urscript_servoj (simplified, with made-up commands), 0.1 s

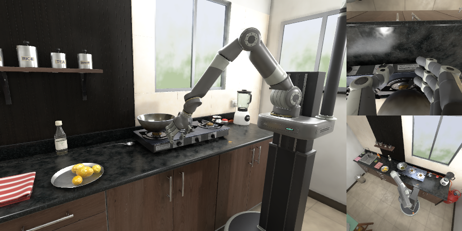R joints 17 38 -18 111 -41 21 1, 511 -392 972, 7 -46 -89, 99 -3 9, 54, tips 0 -39 175, 30 39 178, 0 39 178, -30 39 178. Torso joints 855. Base. Camera 1124 520 1346, -53 -82 -21, -84 54 1
servoj([0.2958, 0.6647, -0.3104, 1.9345, -0.7105, 0.3678, 0.0161])
rq_move(165)
set_thumb([0.000, -0.039, 0.175])
set_index([0.030, 0.039, 0.178])
set_middle([0.000, 0.039, 0.178])
set_ring([-0.030, 0.039, 0.178])
set_torso([0.855])
set_base([0.000, 0.000, 0.0000])

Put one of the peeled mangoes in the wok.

servoj([0.4731, 0.6812, -0.1403, 1.8203, -0.5480, 0.5558, -0.1022])
rq_move(157)
set_thumb([0.000, -0.042, 0.176])
set_middle([0.000, 0.040, 0.178])
set_base([0.000, 0.000, -0.0004])
